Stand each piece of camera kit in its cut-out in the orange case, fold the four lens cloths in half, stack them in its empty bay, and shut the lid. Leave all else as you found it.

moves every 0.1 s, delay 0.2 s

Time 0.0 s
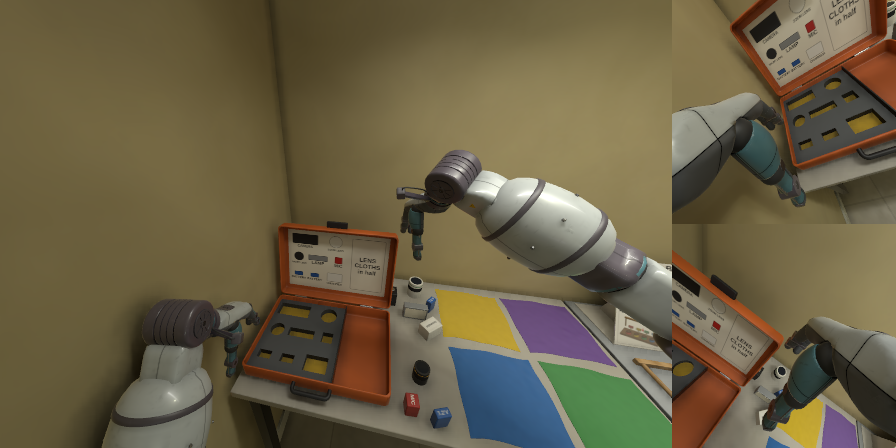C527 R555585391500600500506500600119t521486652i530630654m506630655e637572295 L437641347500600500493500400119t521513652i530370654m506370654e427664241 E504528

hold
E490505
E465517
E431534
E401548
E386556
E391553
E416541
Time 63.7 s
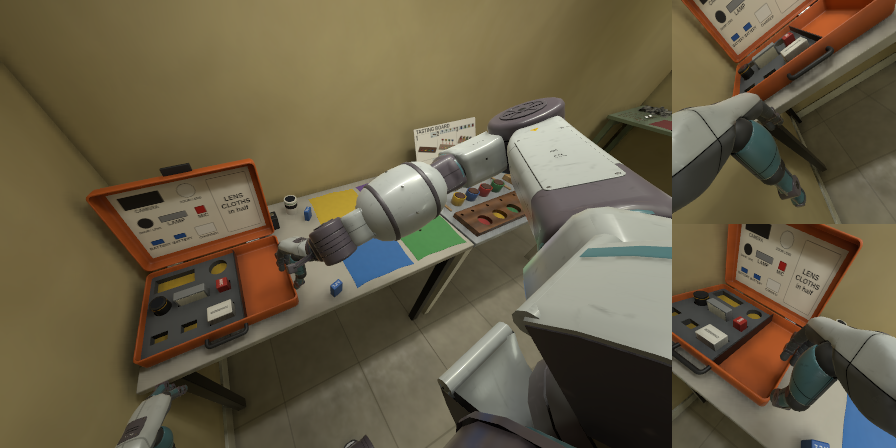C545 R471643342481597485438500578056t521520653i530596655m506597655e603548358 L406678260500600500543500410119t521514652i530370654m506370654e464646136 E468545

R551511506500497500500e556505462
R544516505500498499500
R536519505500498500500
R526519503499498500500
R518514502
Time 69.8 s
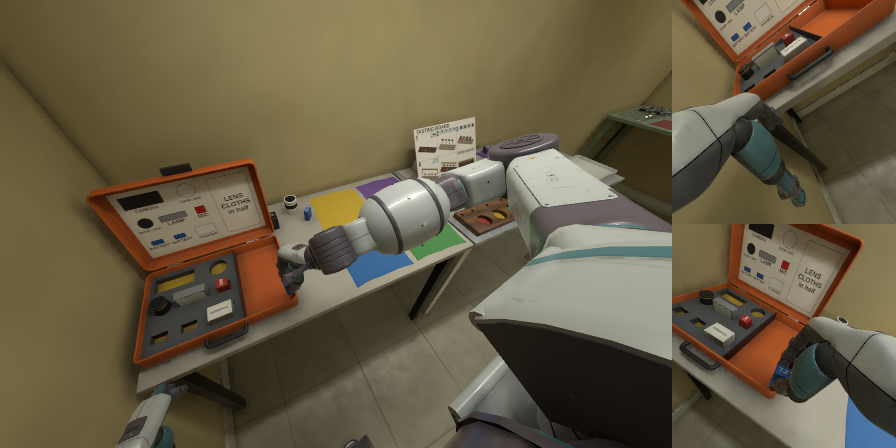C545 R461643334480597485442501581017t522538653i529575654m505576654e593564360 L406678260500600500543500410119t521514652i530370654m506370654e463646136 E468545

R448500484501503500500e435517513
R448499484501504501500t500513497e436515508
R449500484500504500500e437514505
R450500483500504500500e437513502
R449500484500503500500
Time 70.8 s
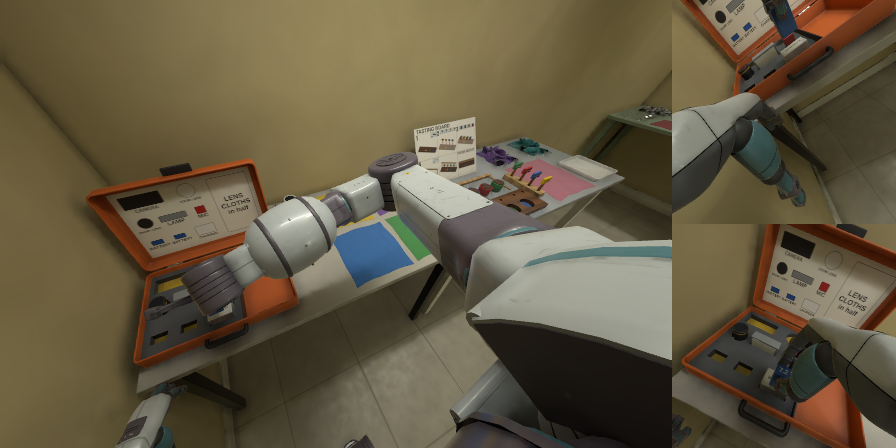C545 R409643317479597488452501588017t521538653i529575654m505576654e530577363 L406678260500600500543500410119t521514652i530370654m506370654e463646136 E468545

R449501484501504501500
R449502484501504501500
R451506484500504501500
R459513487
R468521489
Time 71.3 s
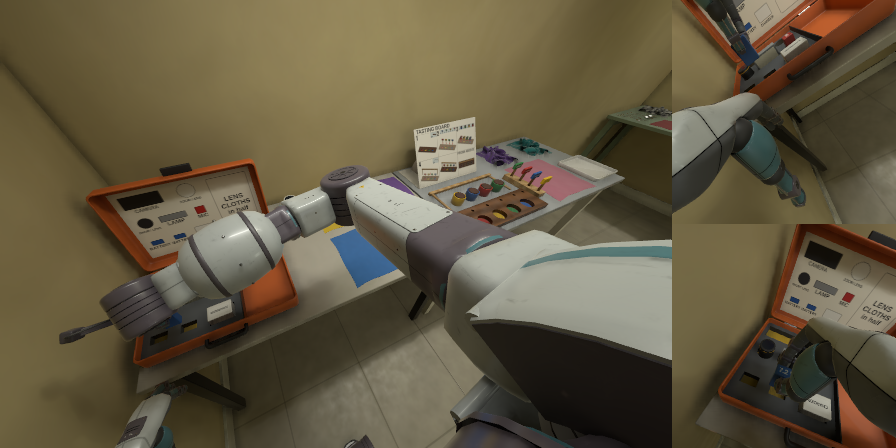C545 R383644309479597489458501591017t521538653i529575654m505576654e503581353 L406678260500600500543500410119t521514652i530370654m506370654e464646136 E468545

R480522493
R488518496
R495511499
R498507500
hold
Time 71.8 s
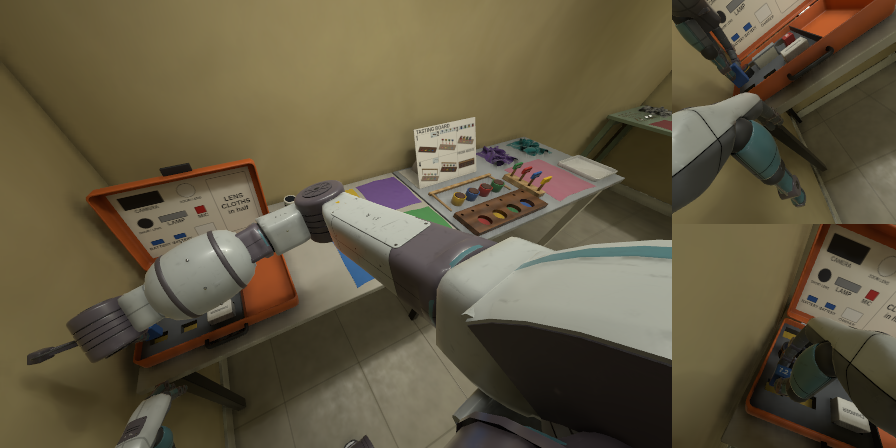C545 R372653305478597490459501591017t521538653i529575654m505576654e493585346 L406678260500600500543500410119t521514652i530370654m506370654e464646136 E468545

hold
hold
R500502500
R500504500
R500506499
R500507499
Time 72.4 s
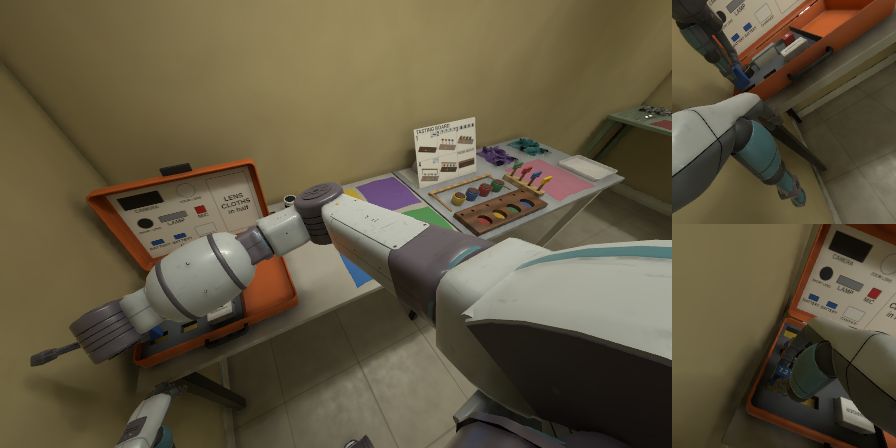C545 R372655305478597490459500591017t521538653i529575654m505576654e493586346 L406678260500600500543500410119t521514652i530370654m506370654e463646136 E468545

R500507499
R500505500
hold
hold
R500500500
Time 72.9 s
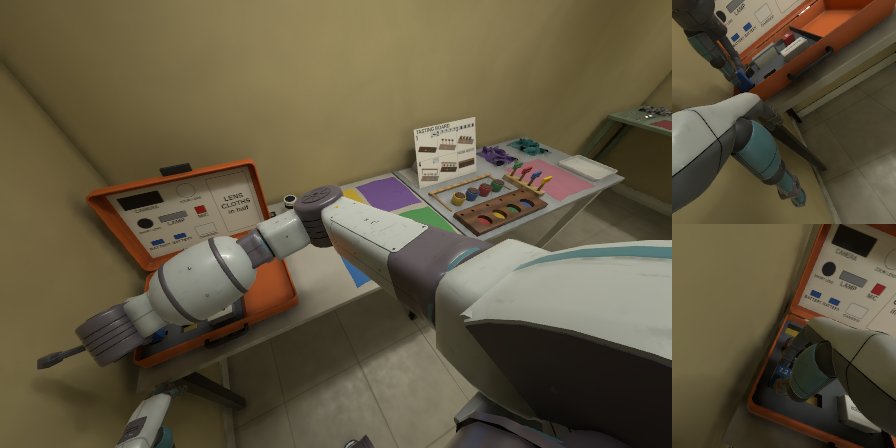C545 R372658305478597490459500591017t521538653i529575654m505576654e493587345 L406678260500600500543500410119t521514652i530370654m506370654e464646136 E468545

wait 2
R500501500
R500503501
R501505501
R501506500
R500505500
R499505500
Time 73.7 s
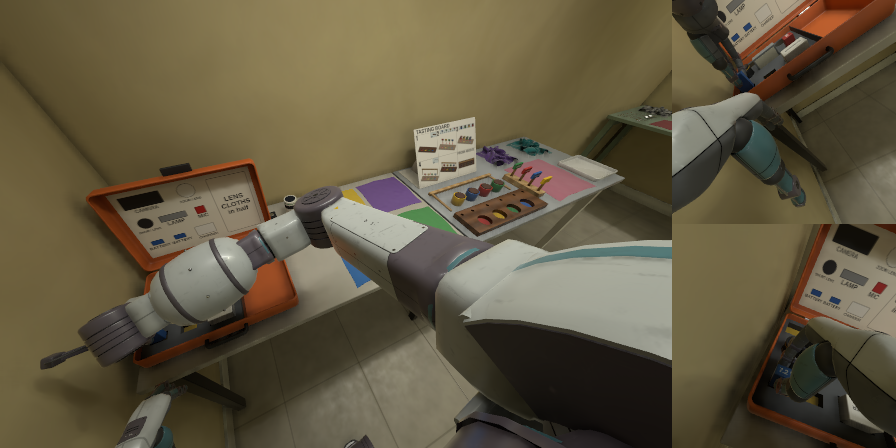C545 R372659305478597490459500591017t521538653i529575654m505576654e494588345 L406678260500600500543500410119t521514652i530370654m506370654e464646136 E468545

R500505500
R500506499
R500505500
R500505500
R500505500
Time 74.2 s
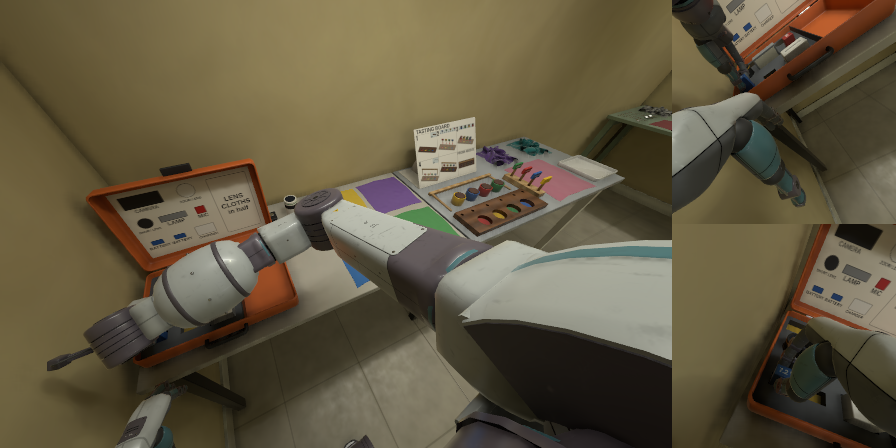C545 R372662305478597490459500591017t521538653i529575654m505576654e494589344 L406678260500600500543500410119t521514652i530370654m506370654e464646136 E468545

R500506500
R500504500
hold
R500500500
hold
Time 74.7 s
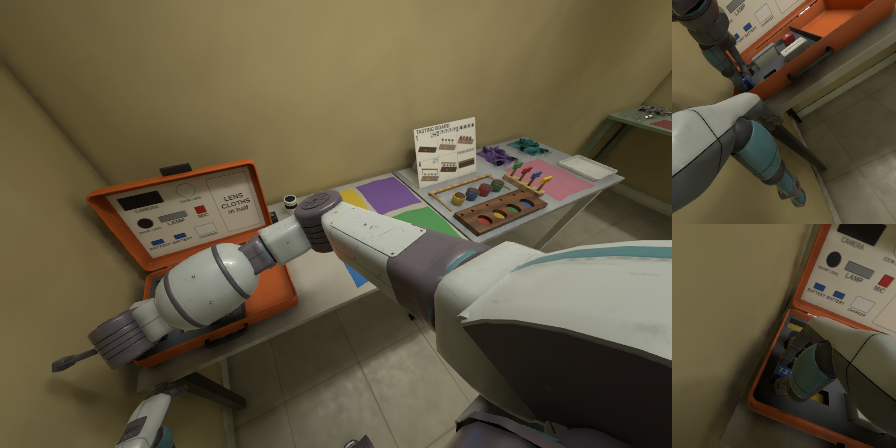C545 R372664305478597490459500591017t521538653i529575654m505576654e493590344 L406678260500600500543500410119t521514652i530370654m506370654e463646136 E468545

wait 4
Rt500507498i500495499m500498499
Rt500501500i500499500m500499500
Rt500499500i500501500m500501500
hold
Rt500499500i500501500m500501500
Ri500501500m500501500
Rt500496500i500505500m500505500
Rt500492500i500509500m500508500
Rt500494500
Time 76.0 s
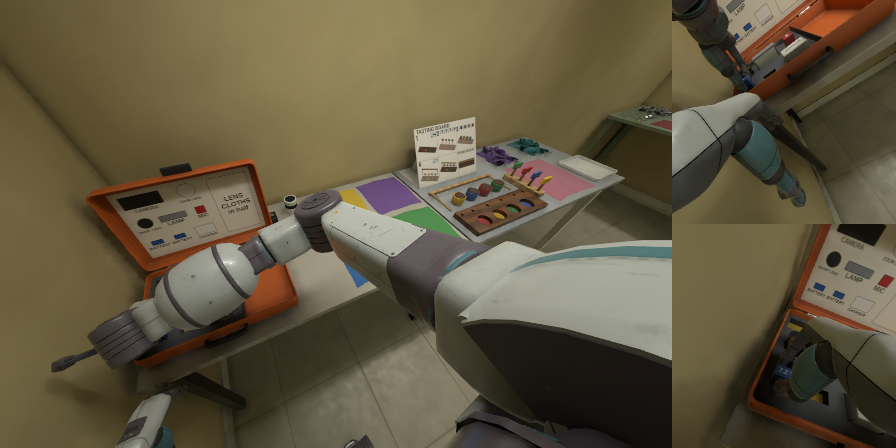C545 R372664305478597490459500591022t521536653i530578655m505578654e494590344 L406678260500600500543500410119t521514652i530370654m506370654e464646136 E468545

hold
Rm500502500
hold
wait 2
R501492500i500501500m500501500
R501482500t501496500i500505500m500505500
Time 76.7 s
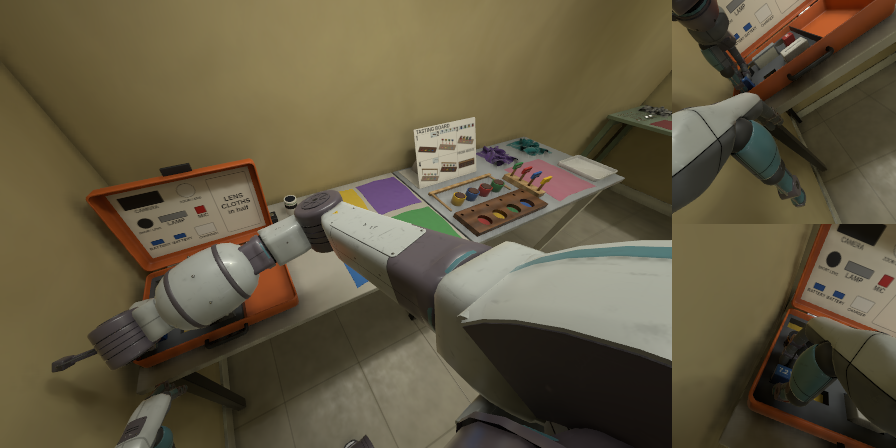C545 R372664305478597490459500591037t521529653i530586655m505586654e494590344 L406678260500600500543500410119t521514652i530370654m506370654e464646136 E468545

R501469501t501493500i500508500m500508500
R503463502t500490500i500510500m501510500
R514463511501500499500t500489500i500511500m501511500
R526469521t500488500i500511500m500511500
R536480530t500488500i500511500m500511500
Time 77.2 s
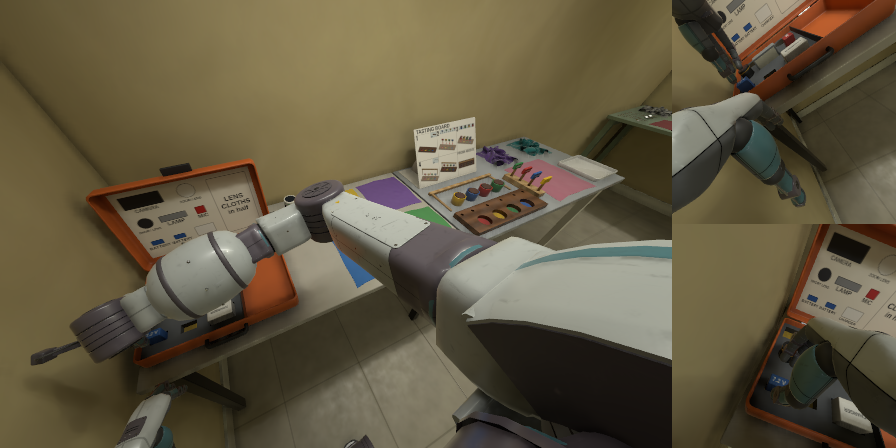C545 R374649307478597490459500591057t521520653i530597655m506597654e495582349 L406678260500600500543500410119t521514652i530370654m506370654e464646136 E468545

R540489534500500498500
R541496534
R541498534501501498500e545494518
R541499534501501498500
R542499534
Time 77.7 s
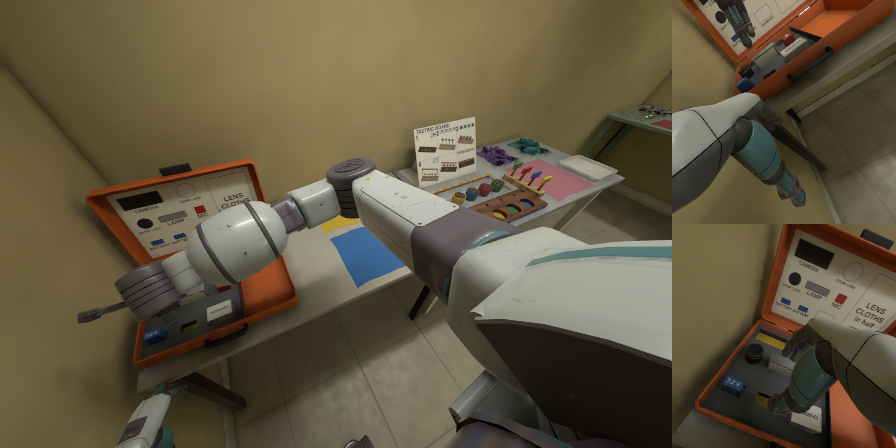C545 R394643323480598492459499591079t521508653i530608655m506608654e516576360 L406678260500600500543500410119t521514652i530370654m506370654e464645136 E468545

R541497534500500498500
R542499534500501498500
R541499534
R541499534500501498500
R541498534501500498500
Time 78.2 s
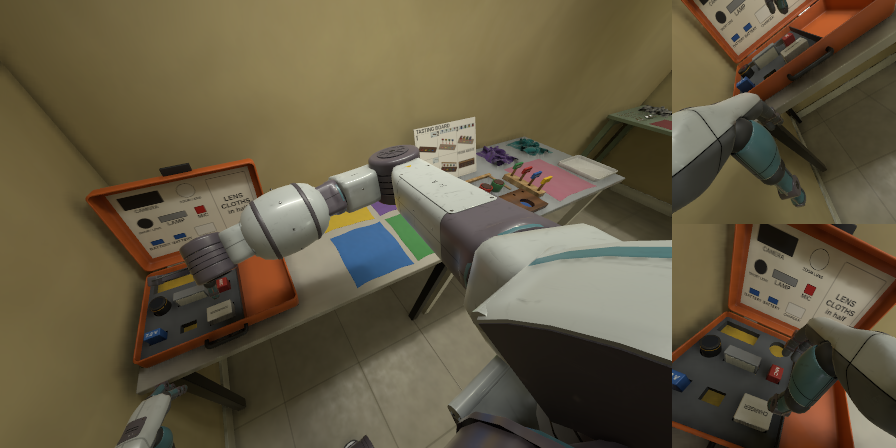C545 R415643340482598493460500592079t521508653i530608655m506608654e541571366 L406678260500600500543500410119t521514652i530370654m506370654e464645136 E468545

R541498534501500498500
R542498534
R542498534500501499500
R542499534500501498500
R541498533
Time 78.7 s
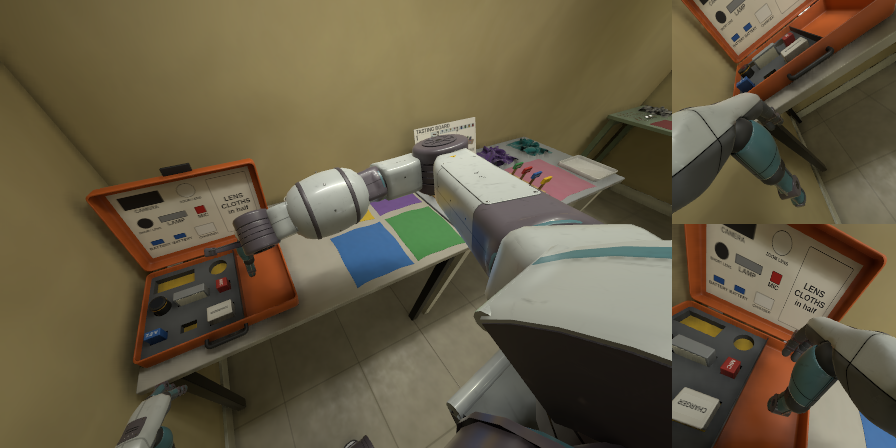C545 R438642359485599494461500592079t521508653i530608655m506608654e565565366 L406678260500600500543500410119t521514652i530370654m506370654e463645136 E468545

R541498534501500498500e543485493
R541498534e542485491
R541498534501501499500e541486490
R541499534500501499500
R539499536500501498500
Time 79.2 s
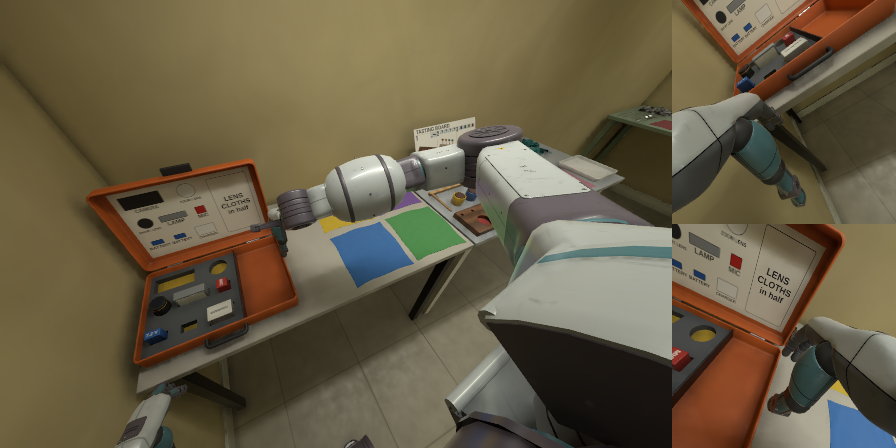C545 R457641375487599495461499592079t521508653i530608655m506608654e587559363 L406678260500600500543500410119t521514652i530370654m506370654e463646136 E468545

R534498540501501498500
R523500545
R510503550501500499500
R495504551500500499500e485496507
R484505550e474497511
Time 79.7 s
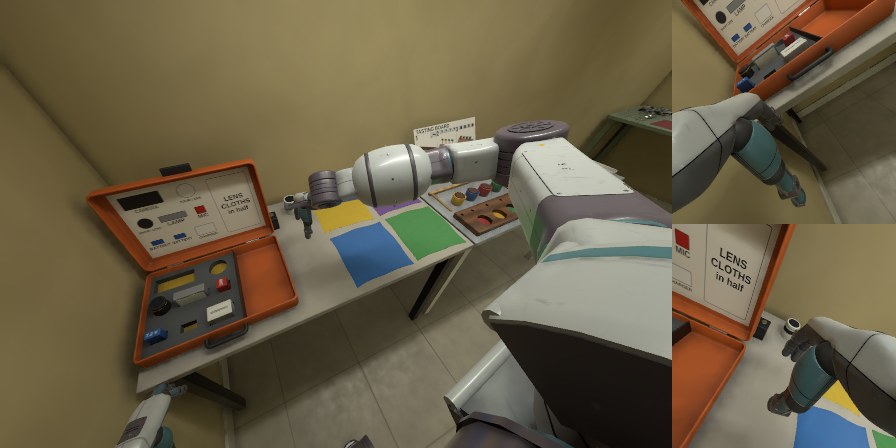C545 R471641397489599496462500593079t521508653i530608655m506608654e598555359 L406678260500600500543500410119t521514652i530370654m506370654e463646136 E468545

R478504549501500499500
R477504549
R476504548
R476505548501501499500
R476505548
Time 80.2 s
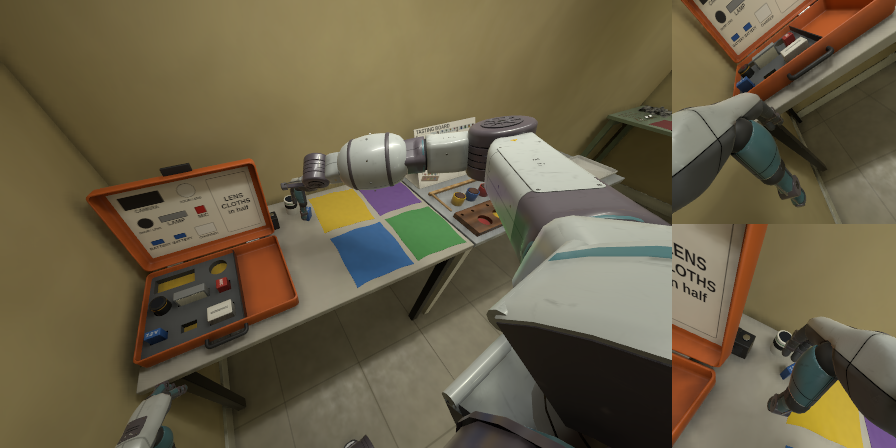C545 R461643422490599496462500592079t521508653i530608655m506608654e583556365 L406678260500600500543500410119t521514652i530370654m506370654e464646136 E468545

R476505547
R478505543502500500500
R481504537e463503505
R486503529
R489501521501500500500
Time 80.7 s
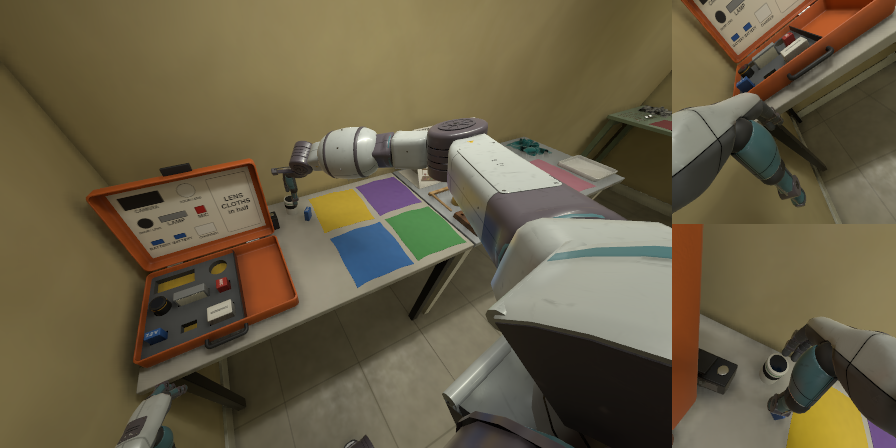C545 R450646444492600496462500593079t521508653i530608655m506608654e563558368 L406678260500600500543500410119t521514652i530370654m506370654e464646136 E468545

R494502511
R497501505
R499500502
hold
hold
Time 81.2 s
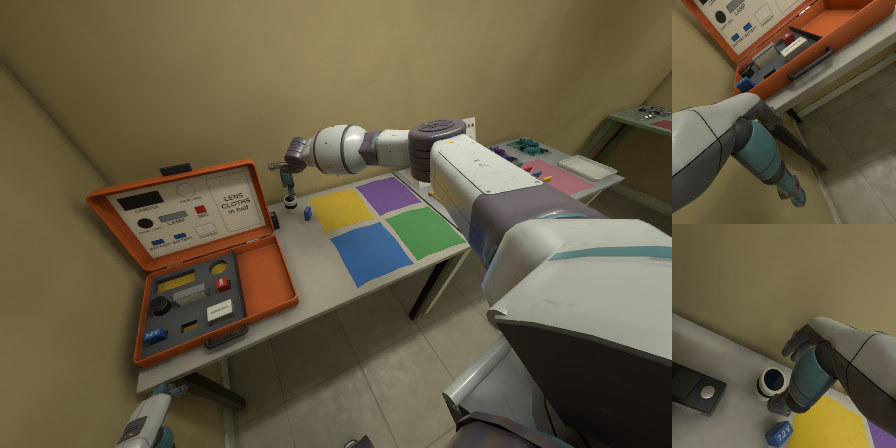C545 R447646451492600497462500593080t521508653i530608655m506608654e556559369 L406678260500600500543500410119t521514652i530370654m506370654e463646136 E468545

hold
R500504500
R500508500
R499513501
R499515502
R499518502
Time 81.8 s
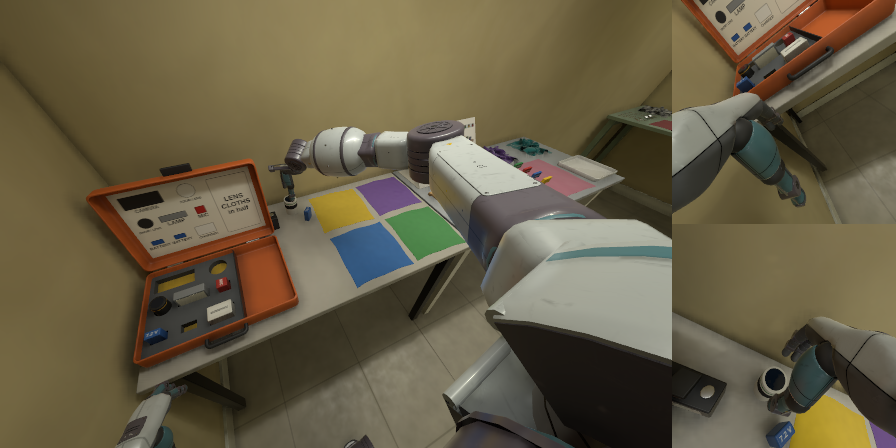C545 R447649451492600497462500593080t521508653i530608655m506608654e555560368 L406678260500600500543500410119t521514652i530370654m506370654e463646136 E468545

R498520501
R498519501
R499517501
R499513501
R499509501
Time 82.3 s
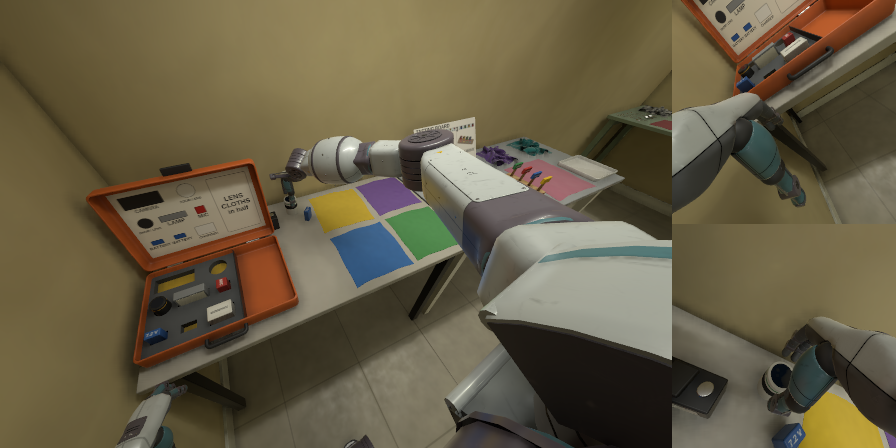C545 R446658451492600497462500593080t521508653i530608655m506608654e552565368 L406678260500600500543500410119t521514652i530370654m506370654e464646136 E468545

R499505501
hold
hold
hold
Rt500503500i500499500m500498500
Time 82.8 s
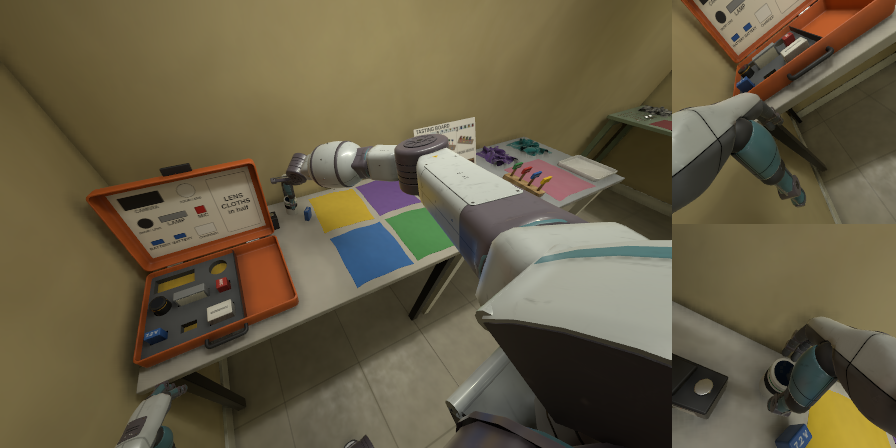C545 R446661452492600497462500593079t521508653i530608655m506608654e550567367 L406678260500600500543500410119t521514652i530370654m506370654e463646136 E468545

Rt500506500i500495500m500495500
Rt500509500i500492500m500491500
Rt500511500i500490500m500490500
Rt500511500i500489500m500489500
Rt500510500i500489500m500489500
Rt500497500i500489500m500489500
Rt500502499i500499499m500501499
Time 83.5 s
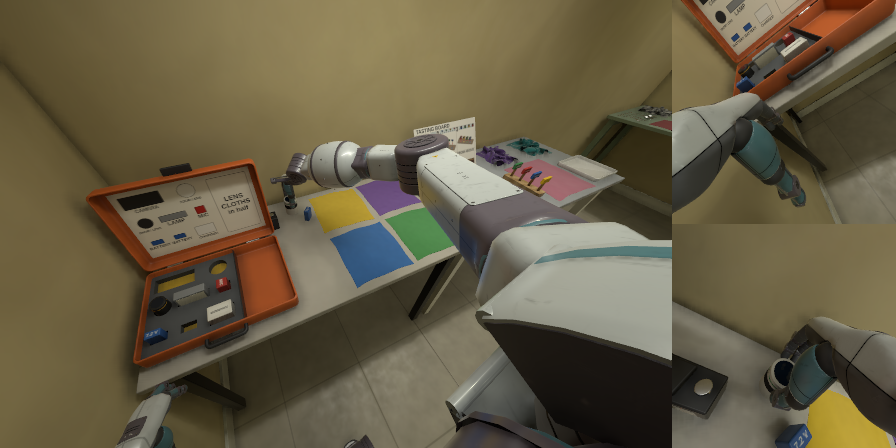C545 R446661452492600497462500593055t521520654i530595655m506595654e550567367 L406678260500600500543500410119t521514652i530370654m506370654e463646136 E468545

Rt501512498i500495499m500501499
Rt502523496i500492498m500500499
Ri500490498m500496499
Rt502521496i500485497m500492498
Rm500491498
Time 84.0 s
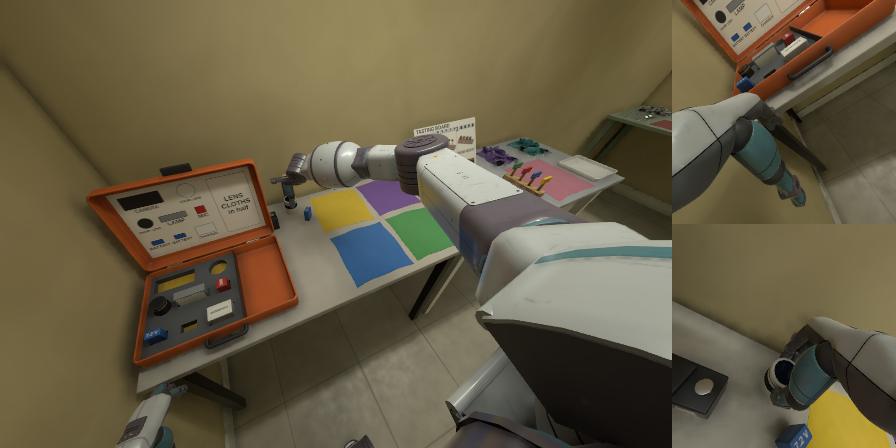C545 R446661452492600497462500593050t521522653i530593655m506593654e550567367 L406678260500600500543500410119t521514652i530370654m506370654e464646136 E468545

hold
hold
R500491500
R500481500
R500467500
R501459497
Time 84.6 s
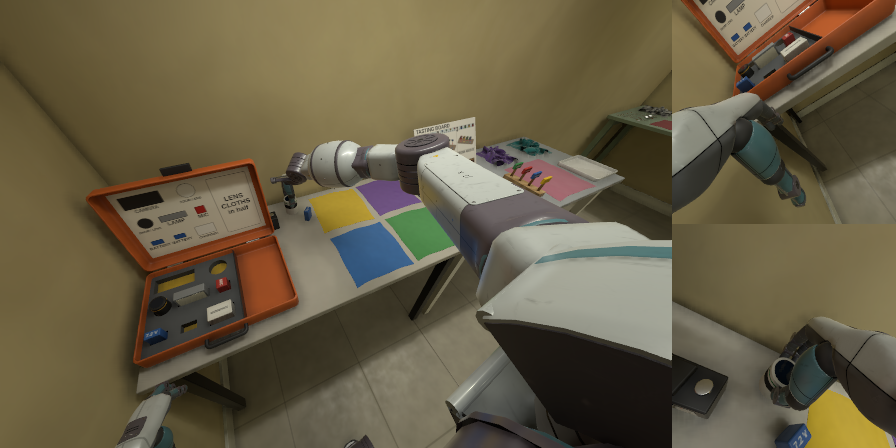C545 R446658451492600497462500593049t522522653i530593654m506592654e551565367 L406678260500600500543500410119t521514652i530370654m506370654e464646136 E468545

R505455490
R509456480
R515467467
R520479458
R522490452e541489495
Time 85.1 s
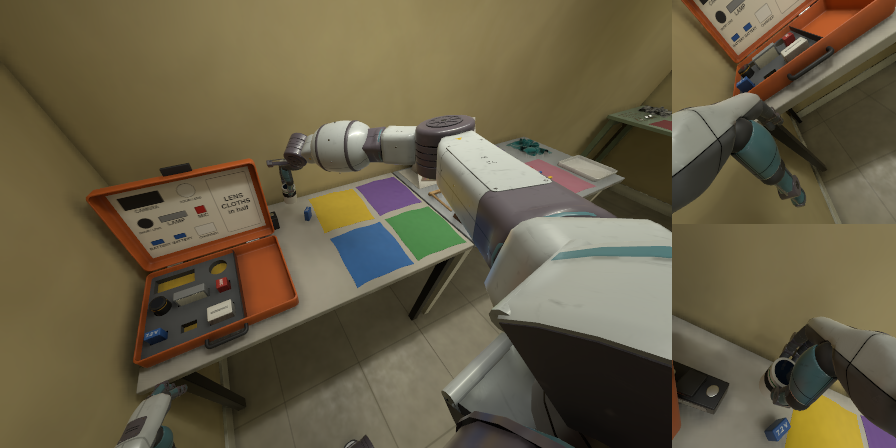C545 R449638444492600498462499593049t522522653i530593654m506592654e564555368 L406678260500600500543500410119t521514652i530370654m506370654e464646136 E468545

R523495451
R523499450
R523500451
R523499450
R523499450499500499500
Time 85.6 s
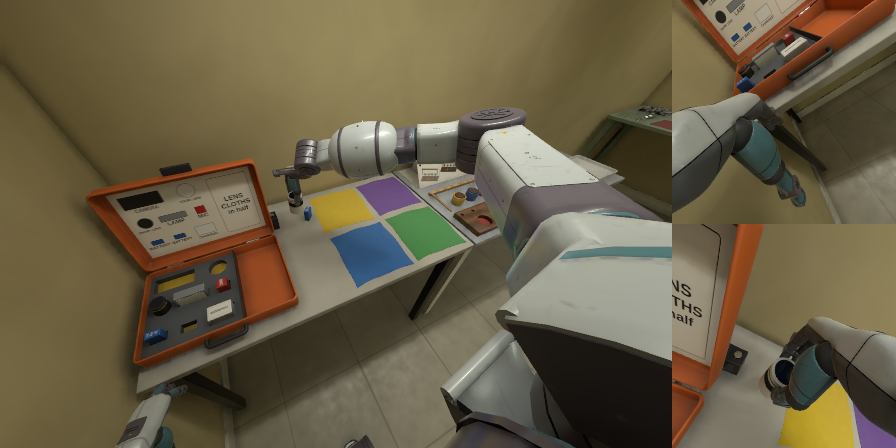C545 R461635420491600498462499593049t522522653i530593654m506592654e584552365 L406678260500600500543500410119t521514652i530370654m506370654e464645136 E468545

R521499449e528497490
R517499449e523497491
R506499449e512500495
R492500450e498503501
R474501457e478505509
